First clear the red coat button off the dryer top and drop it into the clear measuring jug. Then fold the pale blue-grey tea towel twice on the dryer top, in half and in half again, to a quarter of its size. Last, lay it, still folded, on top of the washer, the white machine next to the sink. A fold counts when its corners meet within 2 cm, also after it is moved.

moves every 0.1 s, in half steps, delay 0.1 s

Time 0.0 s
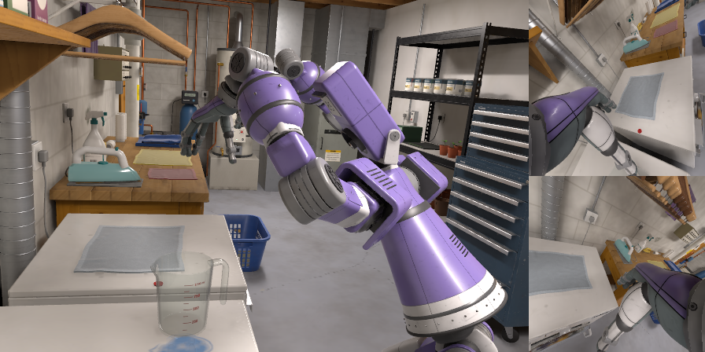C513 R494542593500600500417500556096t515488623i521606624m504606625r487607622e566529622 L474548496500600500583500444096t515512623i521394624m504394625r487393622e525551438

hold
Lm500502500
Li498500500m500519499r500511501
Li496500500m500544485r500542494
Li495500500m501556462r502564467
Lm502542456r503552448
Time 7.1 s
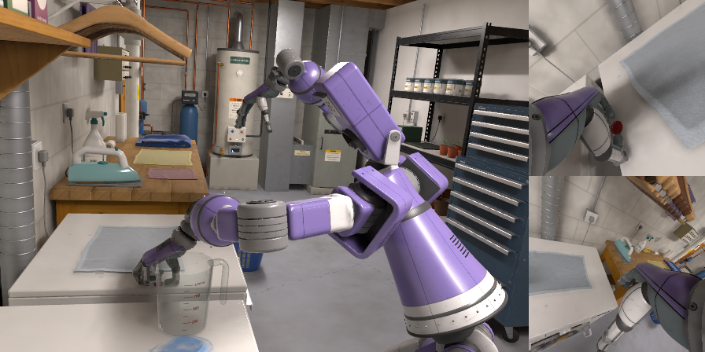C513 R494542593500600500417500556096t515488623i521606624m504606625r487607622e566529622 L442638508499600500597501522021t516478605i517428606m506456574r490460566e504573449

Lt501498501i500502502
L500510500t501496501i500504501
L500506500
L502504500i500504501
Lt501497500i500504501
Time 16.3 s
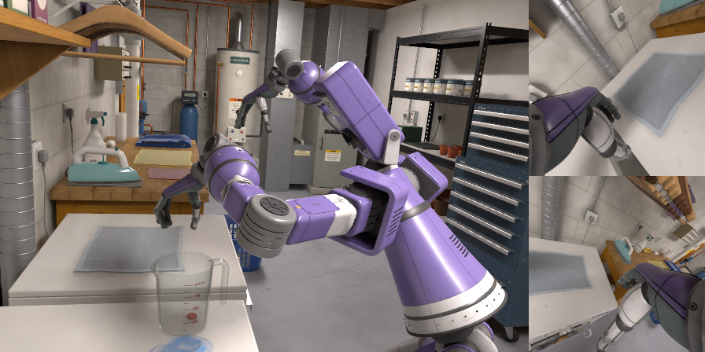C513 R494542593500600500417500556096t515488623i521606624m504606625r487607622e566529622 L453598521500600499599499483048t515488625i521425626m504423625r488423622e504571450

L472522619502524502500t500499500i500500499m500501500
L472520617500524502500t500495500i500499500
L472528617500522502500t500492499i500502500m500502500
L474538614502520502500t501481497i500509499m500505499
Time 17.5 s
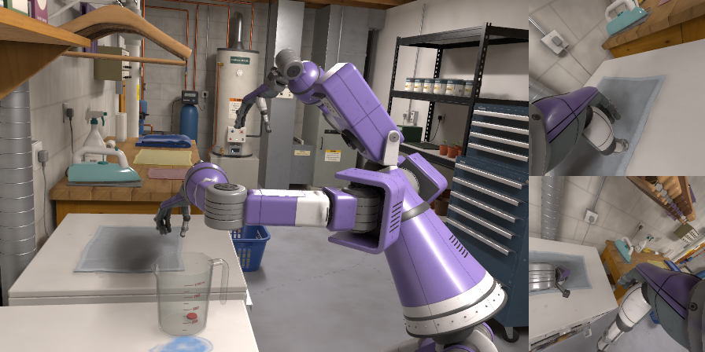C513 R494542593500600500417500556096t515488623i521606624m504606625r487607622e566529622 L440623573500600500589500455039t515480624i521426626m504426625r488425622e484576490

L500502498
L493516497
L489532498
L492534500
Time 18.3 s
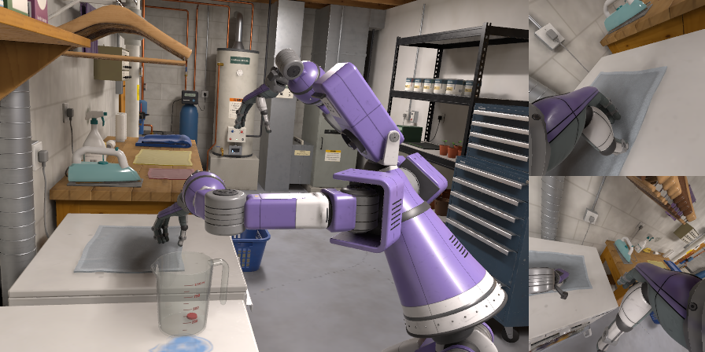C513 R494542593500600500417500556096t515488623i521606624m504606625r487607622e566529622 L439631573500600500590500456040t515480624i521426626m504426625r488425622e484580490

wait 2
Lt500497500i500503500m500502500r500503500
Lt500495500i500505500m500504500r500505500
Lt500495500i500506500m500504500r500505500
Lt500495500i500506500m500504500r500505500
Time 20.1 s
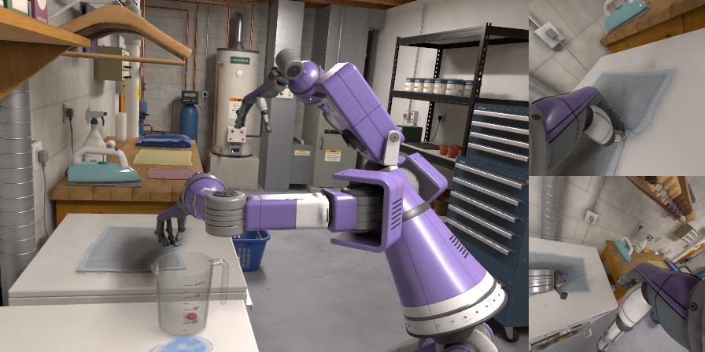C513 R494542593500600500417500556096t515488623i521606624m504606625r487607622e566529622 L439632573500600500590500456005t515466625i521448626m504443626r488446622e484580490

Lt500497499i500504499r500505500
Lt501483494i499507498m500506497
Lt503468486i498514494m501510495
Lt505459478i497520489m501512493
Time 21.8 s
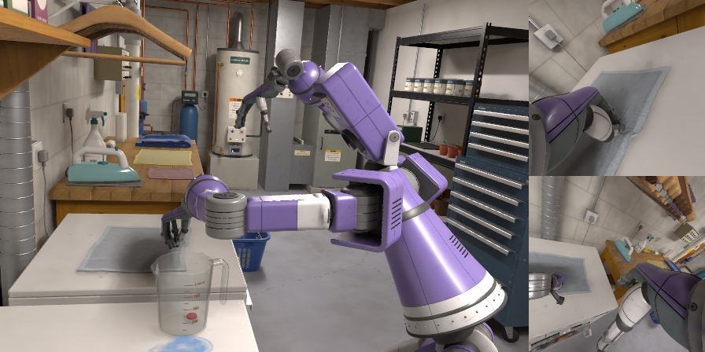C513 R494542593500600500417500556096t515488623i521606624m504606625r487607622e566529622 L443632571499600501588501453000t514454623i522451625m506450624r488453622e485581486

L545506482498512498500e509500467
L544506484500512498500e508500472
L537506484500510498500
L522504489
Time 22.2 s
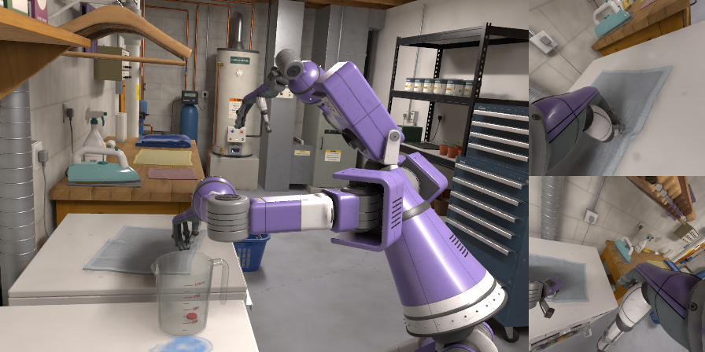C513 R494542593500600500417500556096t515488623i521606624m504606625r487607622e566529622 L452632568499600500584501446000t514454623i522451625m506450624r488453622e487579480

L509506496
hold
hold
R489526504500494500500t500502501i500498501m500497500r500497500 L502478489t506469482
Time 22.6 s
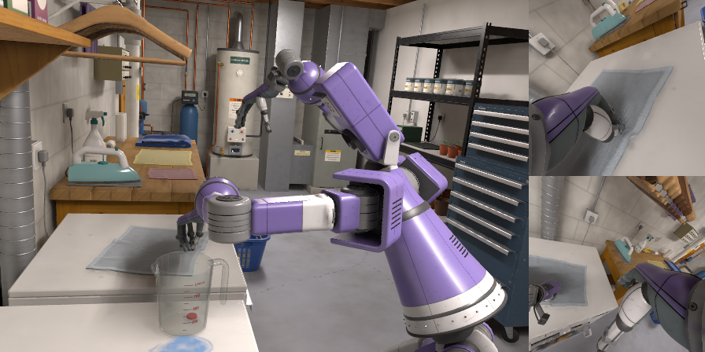C513 R494542593500600500417500556096t515488623i521606624m504606625r487607622e566529622 L455632567500600500583500444000t514454623i522451625m506450624r488453622e487579478

R475554507500486500500t500508501i500492501m500492500r500492500 L501450477500498500500t504481489i498512494m498502497r499493501
R464582512500478500500t500511501i500489501m500488500r500488500 L498434451500484500500t502505499i500490501m499488501r499484501
R456600514500474500500t500512500i500487500m500488500r500488500 L498434427500466500500t501525502i500481500m499481501r500476500
R452608516500472500500t500512500i500489500m500488500r500488500 L499448410500454498500t501528503i501480500m499478502r500483499
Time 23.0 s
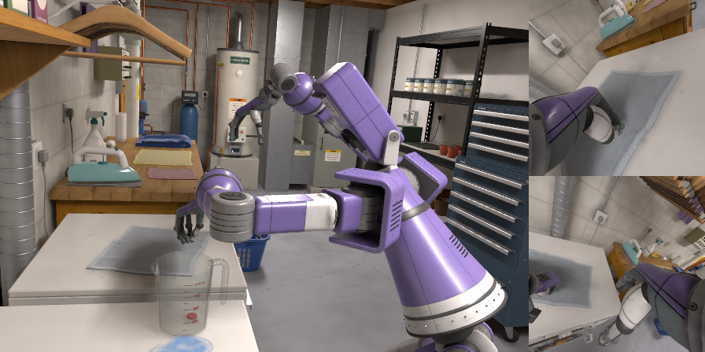C513 R488555595500600500411500546084t515497624i521596626m504597625r488597622e564535627 L455622559500600500587500450000t514455621i521447626m505445624r487443623e489577473

R452610514500472500500t500513500i500489500m500488500r500488500 L498464404500448498500t500522503i500482500r501492499
R454608514500472500500t500514500i500488500m500488500r500488500 L497494402498454500500t500509500r501493499
R452608514498472500500t500513500i500488500m500488500r500488500 L497518402498464500500
R452608516498472500500t500504500i500498500m500499500r500495500 L500534422498480498500r500496500
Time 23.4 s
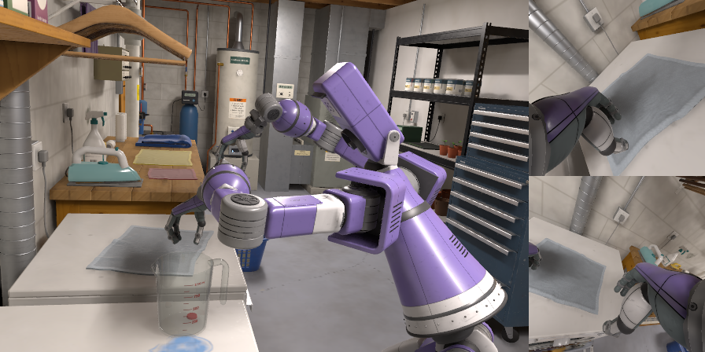C513 R478578598500600500403500526054t515513624i521581625m504582625r488582622e561550633 L455617539499600500598501482039t515480624i521426626m504426626r488428622e495575462

R452606516500474502500t501515498i500492499m500496499r500495500 L500536451
R452610516500478502500t500501500i500497500m500496500 L501526475
R452606514500482500500t500503500m500497500 L500510492500500500500
R452610514500488500500t501514497i500490498m500493499
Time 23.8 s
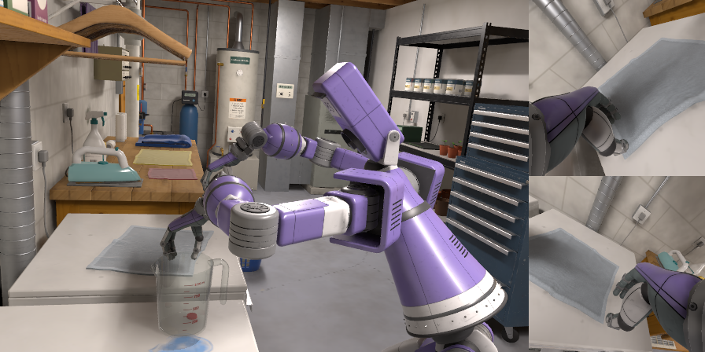C513 R468601601500600500400500508038t515522624i521574625m504576625r488576622e558564635 L455623529500600500599500488040t515481624i521426626m504426626r488425622e501576454

R456602514t499500500i500499500m500499500
R464582512t500496500i500502500
R473556508500500502500t499490502
R487530505
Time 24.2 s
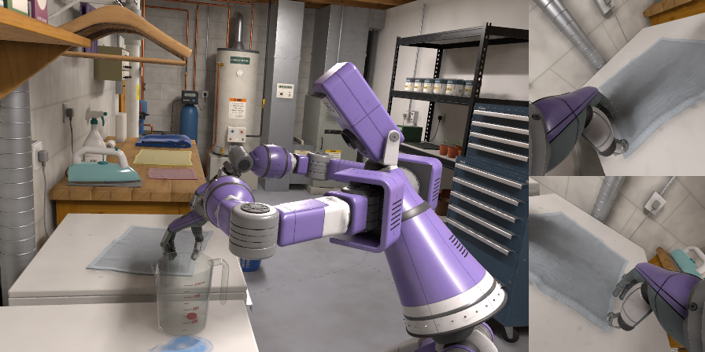C513 R459621604500600500400500504036t515523624i521573625m504574625r488575622e553576631 L455623529500600500599500488040t515481624i521426626m504426626r488425622e501576453

hold
hold
hold
R500516498 L494518501
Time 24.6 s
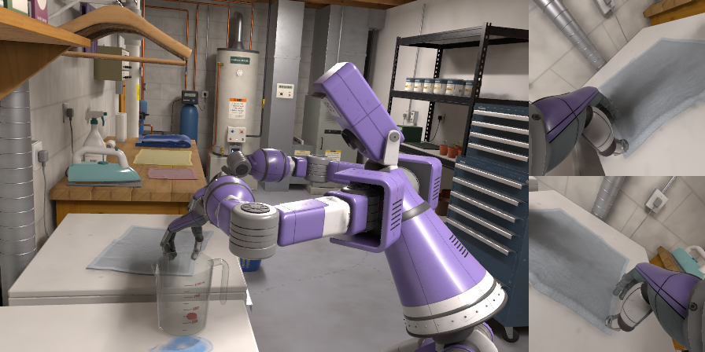C513 R458623604500600500400500504040t515519625i521574625m504575625r488575622e553578630 L455623529500600500599500488040t515481624i521426626m504426626r488425622e501576453

R499534496 L492534500
R499536496 L494536499
R500528498 L496530501e498496500
R502526500 L498526500e498498502
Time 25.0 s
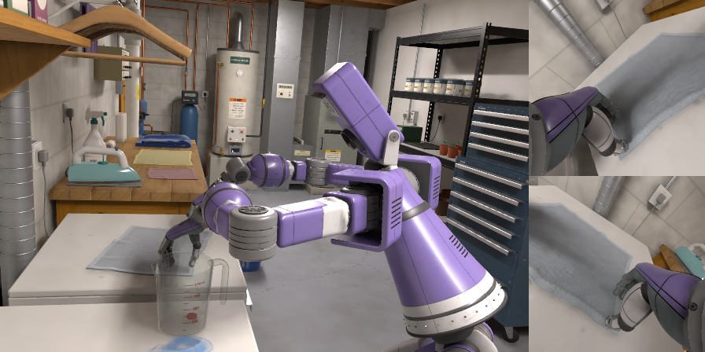C513 R458629604500600500400500504040t515519625i521574625m504575625r488575622e553581630 L453630530500600500599500488040t515481624i521426626m504426626r488425622e500578454

R500522500 L498518500
L500514500
R500504500 Lm500499500
hold
Lm501499500
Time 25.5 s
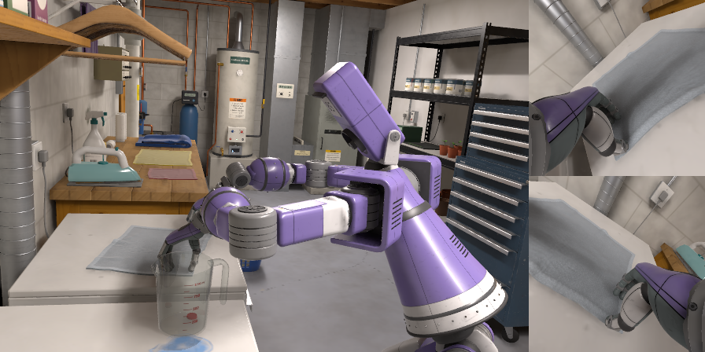C513 R458632604499600500400499504040t515519625i521574625m504574625r488575622e553583630 L453632530500600500599500488040t515481624i521426626m504426625r488425622e500578454

Rt500505500i500498501m500498501r500497500 Lt500498501i500503500m501503500r500503500
Rt500507499i500496500m500496500r500495500 Lt500496500i500505500m500505500r500505500
Rt500507500i500495500m500495500r500495500 Lt500495500i500505500r500505500
Rt500505500i500494500m500495500r500495500 Lt500495500i500506500m500505500r500505500
Rt500503500i500495500m500495500r500495500 Lt500496500i500506500m500505500r500505500
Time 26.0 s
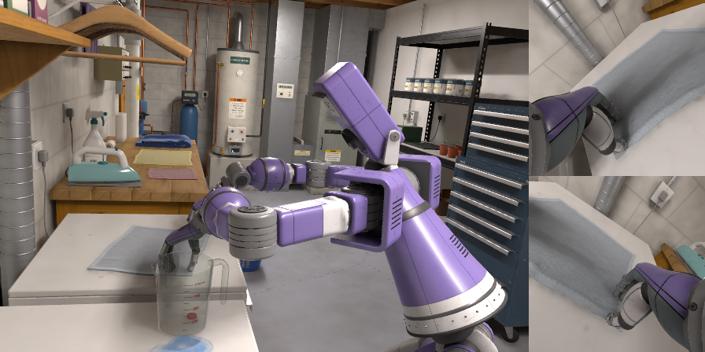C513 R458632604499600500400499504031t515525624i521570625m504570625r488570622e553583630 L453632530500600500599500488032t515478624i521430626m504430625r488430622e500578454

Rt500504500i500495500m500495500r500495500 Lt500496500i500506500m500505500r500505500
Rt500504500i500494500m500495500r500495500 Lt500495500i500506500m500505500r500505500
Rt500504500i500495500m500495500r500495500 Li500506500m500505500r500505500
Rt500504500i500494500m500495500r500495500 Lt500495500i500506500m500505500r500505500
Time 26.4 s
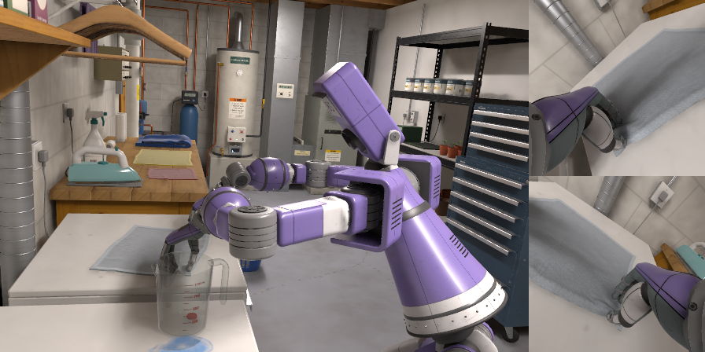C513 R458632604499600500400499504021t515529624i521564626m504565625r488564622e553583630 L453632530500600500599500488022t515473624i521436626m504436625r488436622e500578454

Rt500505500i500494500m500495500r500495500 Lt500495500i500507500m500505500r500505500
Rt500505500i500494500m500495500r500495500 Lt500495500i500507499m500505500r500505500
Rt500505500i500494500m500495500r500495500 Lt500495500i500507499m500505500r500505500
Rt500505500i500493500m500495500r500494500 Lt500495500i500507500m500505500r500506500
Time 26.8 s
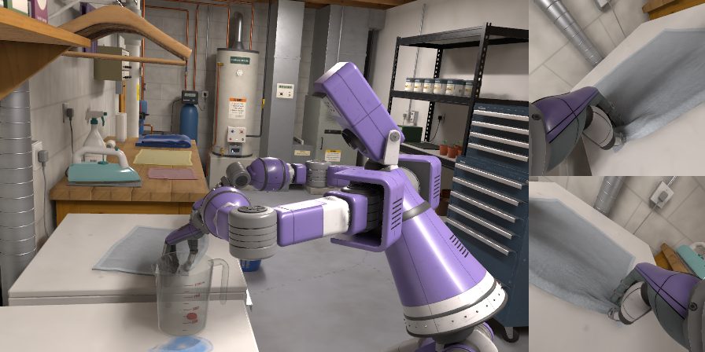C513 R458632604499600500400499504010t515534625i521558626m504559625r488558622e553583630 L453632530500600500599500488010t515468625i521444626m504443625r488442622e500578454

Rt500506499i500493499m500495500r500494500 Lt500494500m500504500r500506500
Rt500506500i500492499m500495500r500494500 Lt500494500i500506499m500505500r500506500
Ri500492498m500495500r500494500 Lt500492499i500506498m500505500r500506500
Rt500503499i500497499m500494499r500495500 Lt500497499i500504499m500505500
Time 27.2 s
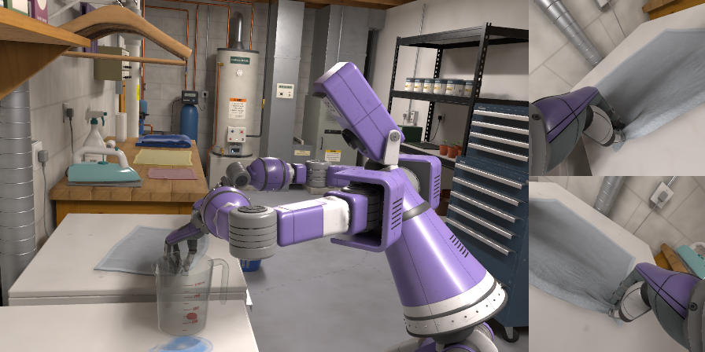C513 R458632604499600500400499504004t515535626i521554626m504554626r488551622e553583630 L453632530500600500599500488003t515466626i522449626m504447626r487449622e500577454

Rm500493499 Lt501494499
Rt501513496i499493497m500496498 Lt502479493i498511495m501505497
Rt503529490i498486494m501494496 Lt504465485i497519491m501508495
Rt505543481i498479490m501490494 Lt506455477i496525487m501511493
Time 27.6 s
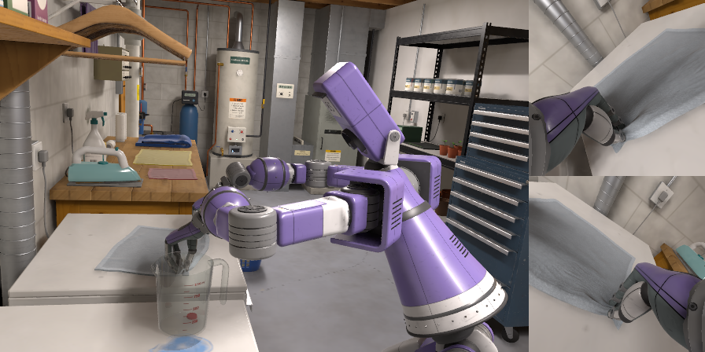C513 R458632604499600500400499504003t514533626i521550625m504551626r488547622e553583630 L453632530500600500599500488001t515466626i521450625m504450626r487453622e500577454

Rt506546476i498476488m501488493 Lt506456477
hold
hold
R511492496 L505494497
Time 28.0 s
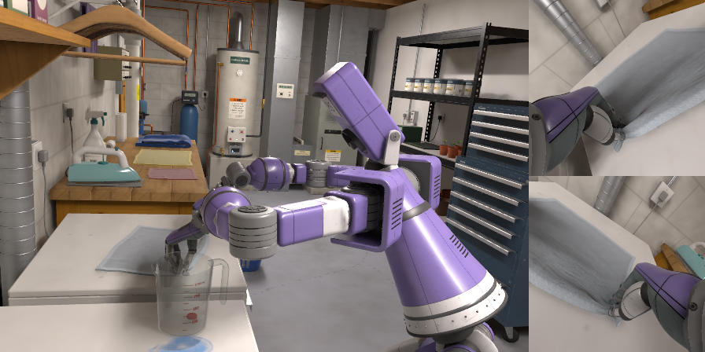C513 R458632604500600500400499504000t515536626i521551626m503552626r488547622e553583630 L453632530500600500599500488000t514464625i522450626m504449625r487453622e500578454

R524482489500502498500t506544476 L511482494500502500500
R545482480500510500500 L520482489500510500500
R564490474500516500500 L528490486500516500500
R573498470500520500500i497474487 L532496485500520500500
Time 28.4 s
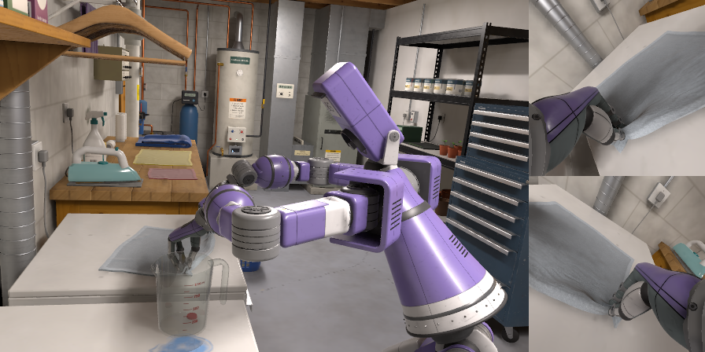C513 R465629601500600501400500509000t515536625i521551626m503551626r488547622e555581633 L456630528500600500599500483000t515464625i522450626m504449625r487453622e502577452

R571500470500520500500 L532500485500520500500
R565500471500518498500 L528500488500518500500
R552500476500514498500 L525500491500514500500
R530500487
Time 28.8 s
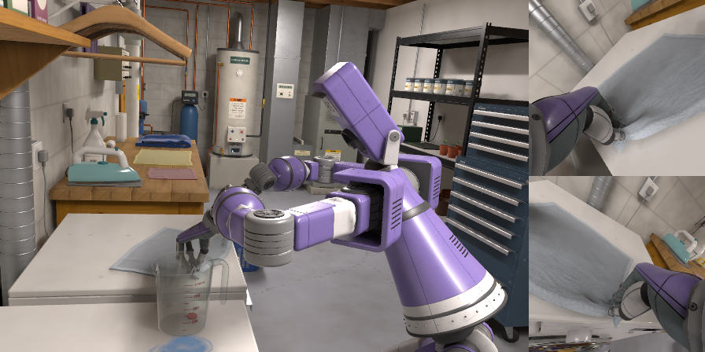C513 R479629595499600500403499523000t515536625i521551626m503551626r488547622e561580639 L463629525500600500595500470000t515464625i522450626m504449625r487453622e508577446

R511500496 L503502497500504498500
hold
L500500500500500500500
hold
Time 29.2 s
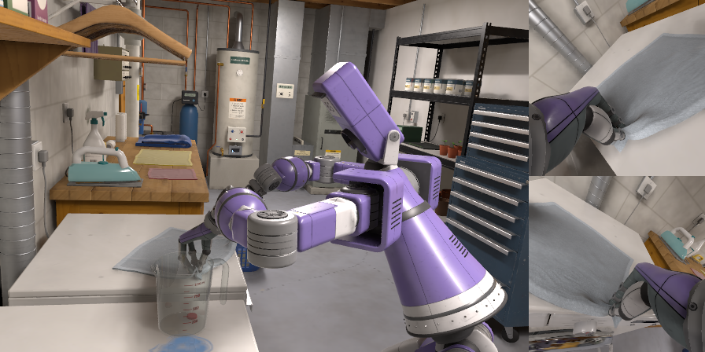C513 R482629594500600500403500524000t515536625i521551626m503552626r488547622e561580640 L464629525500600500595500468000t515464625i522450626m504449625r487453622e510576444

hold
R488480503 L490480502
R477456505500500502500 L480458504500498500500
R463442508501498504500 L465446508
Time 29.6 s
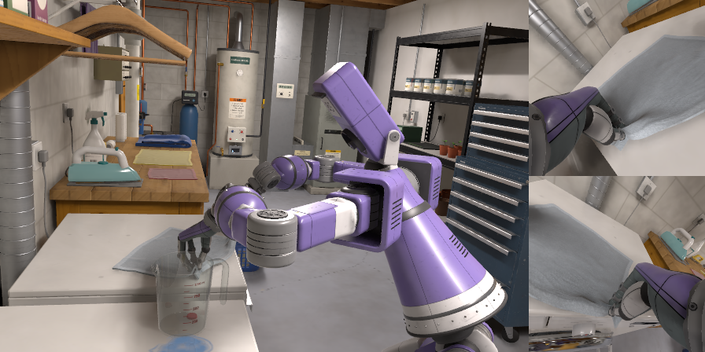C513 R480626594500600500403500524000t515536625i521551626m503552626r488547622e561580640 L462626525500600500595500468000t515464625i522450626m504449625r487453622e509576444

R451444511501496504500 L453448508500496500500
R434456514501496506500 L439462511500494500500
R426476518502494508500 L431480513500494500500
R422504519502494510500 L429506513500494500500
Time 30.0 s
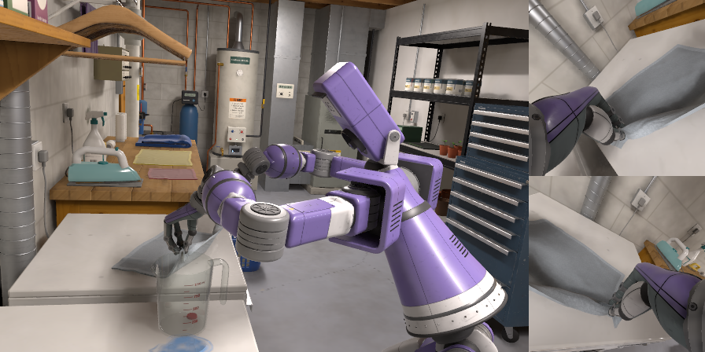C513 R469616596496600501402496522000t515536625i521551626m503552626r488547622e557574636 L452617527500600500596500471000t515464625i522450626m504449625r487453622e505575449

R424530518502494510500 L430526515500494502500
R428544518502494508500 L434538514500494502500e473502535
R430546517502496508500 L435540512500494502500
R444538514502496508500 L447532509500494502500
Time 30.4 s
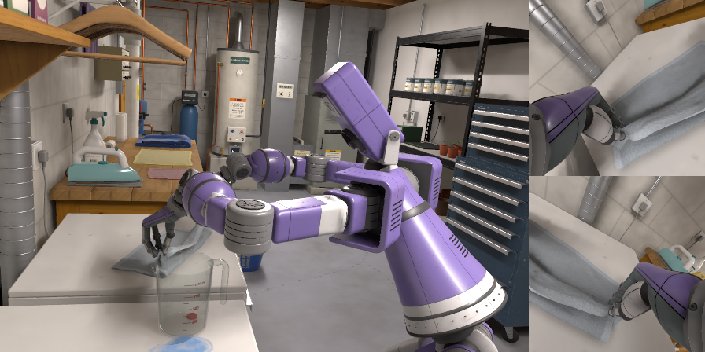C513 R453622600491600502402491517000t515537625i521551626m503552626r488547622e551577628 L437623530501600500597499476000t515464625i522450626m504449625r487453622e498576457

R455532512501496506500 L460528507
R463524510501498506500 L468522505500498500500
R471520506 L473518506500498500500
R482512504501498504500 L482510504
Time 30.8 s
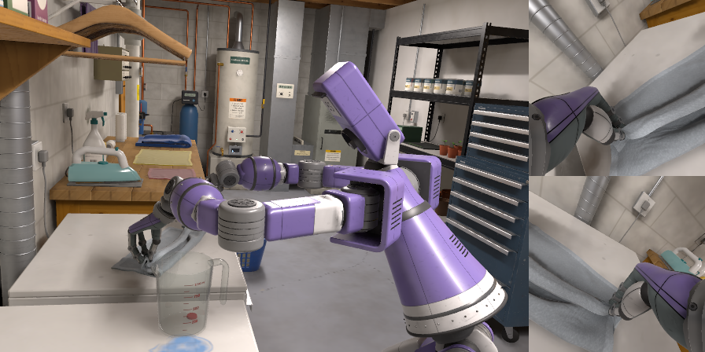C513 R443628603487599502402487515000t515537625i521551626m503552626r488547622e546581620 L428628532501600500598499478000t515464625i522450626m504449625r487453622e494577462

hold
hold
hold
hold
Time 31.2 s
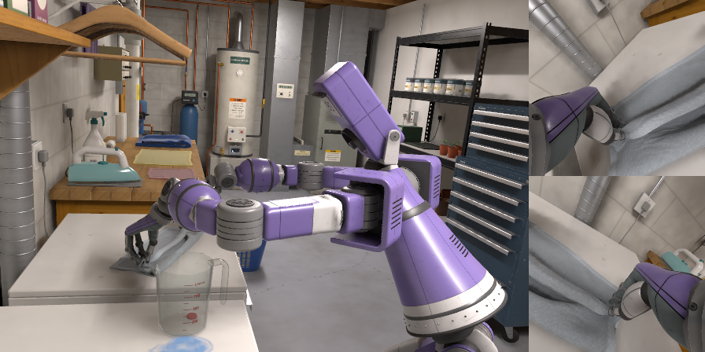C513 R442629603486599502402486514000t515537625i521552626m503552626r488547622e545582618 L427629532500600500598500478000t515464625i522450626m504449625r487453622e493578464

hold
Rt505543477i497475487 Lt506459478i496524488
Rt503528487i499489495m501499497r499509501 Lt503473488i498511495m500501498r499491501
Rt501497498i500512500m501519500r498524502 Lt501504499i499486502m500484501r498475502
Rt500473500i499530500m501530501r499532501 Lt500527500i500469501m500467500r499469501
Rt500466500i499531499m501526500r500529499 Lt501532500i499467499m500469500r500471499
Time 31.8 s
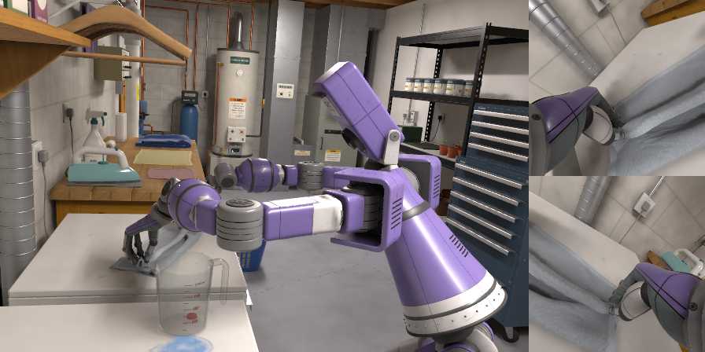C513 R442629603486599502402486514007t515538624i522558626m504561625r486562624e545582618 L427629532500600500598500478006t515463624i522444627m504441626r486438624e493578464

Rt500472500i499524498m500518499r502517498 Lt500527499i499477498m500481499r502484498
Rt500489499i500509499r501508498 Lt500510499i499490498m500493499r501491498
Rr501503499 Lm500498500
Rt500501500i500499500m500501500 Lt500499500
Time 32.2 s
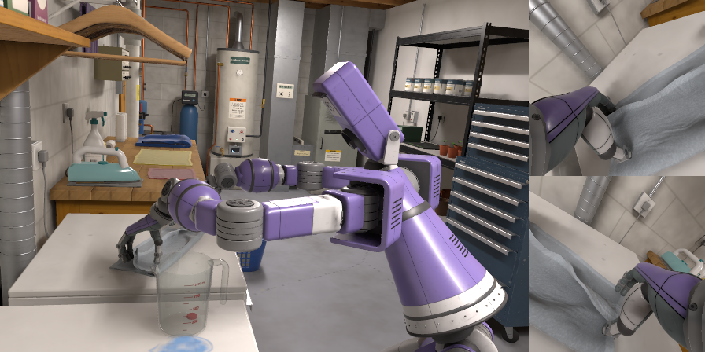C513 R442629603486599502402486514064t515507624i521586625m504585625r487585622e545582618 L427629532500600500598500478063t515493624i521415625m504415625r487415622e493578464

Ri500499500
R498500500 L498500500500500502500
R492500502501500506500 L492500502502498508500
R484498503503500512500 L486498503503498512500
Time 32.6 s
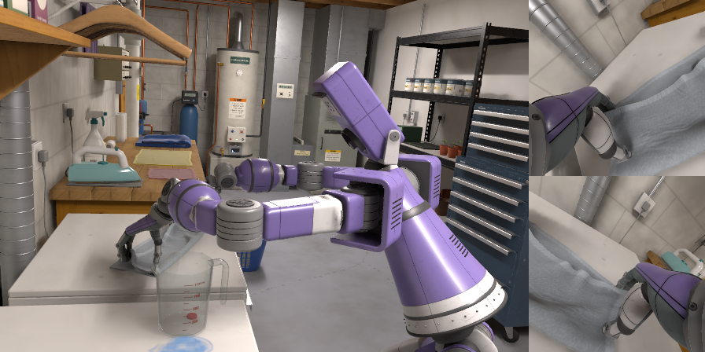C513 R441629603485599502402485514062t515508624i521585625m504585625r488586622e545582617 L426629532499600500598501479062t515492624i521415625m504415625r487414621e493578464

R481498506503500516500 L482498504503500514500
R480498504503500516500 L480496504503500516500
R480494504504500518500 L478492505504500518500
R478484505504500518500 L479484507504500518500
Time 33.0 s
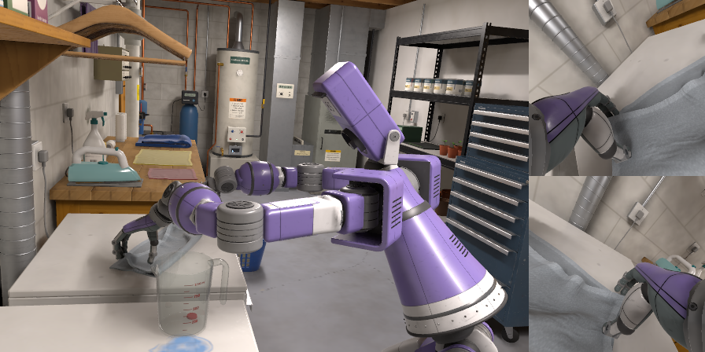C513 R437628604475597505404474514062t515508624i521585626m504585625r488586622e545584617 L422628533488599503597512479062t515492624i521415625m504415625r487414621e494578464

R478464505503500514500 L481466506503500514500
R478448505503500512500 L480448504503500512500
R482444504502500510500 L482444504504500509500
R488456503501500506500 L486456503503500505500
